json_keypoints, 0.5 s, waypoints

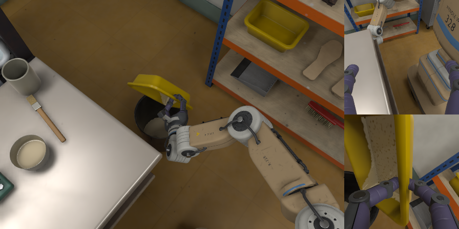R 573 -488 525, 64 -71 -31, -46 -67 59, 0, tips 0 -8 145, 0 7 145. L 383 103 903, -27 -80 -54, -94 33 -1, 126, tips 0 75 146, 0 -74 147. Camera 278 -80 1516, 24 -33 -91, -78 -62 1
{"right": {"points": [497.0, -403.0, 561.8, 578.0, -481.2, 519.1, 568.8, -494.6, 530.8], "thumb": [0.0, -8.4, 144.7], "index": [0.0, 7.1, 145.4]}, "left": {"points": [415.6, 198.7, 966.8, 313.9, 126.7, 901.8, 451.9, 78.8, 903.2], "thumb": [0.0, 74.6, 146.0], "index": [0.0, -74.1, 146.5]}}

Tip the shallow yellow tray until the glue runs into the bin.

{"right": {"points": [496.9, -402.9, 561.8, 578.0, -481.2, 519.3, 568.8, -494.5, 531.1], "thumb": [0.0, 12.4, 133.1], "index": [0.0, -23.2, 127.0]}, "left": {"points": [415.6, 198.7, 966.9, 313.9, 126.8, 901.8, 451.9, 78.9, 903.2]}}
